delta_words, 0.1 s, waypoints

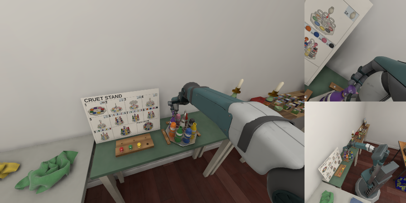R 138 407 492, 0 100 0, -10 0 100, 15, tips 16 31 124, 24 61 126, 7 61 126. Base. Camera 570, 0 55 83, 100 0 0

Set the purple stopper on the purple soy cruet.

R right 1 down 1 away 1 tipaway 0 close 15t501511497i498493498m499493497 B500500501
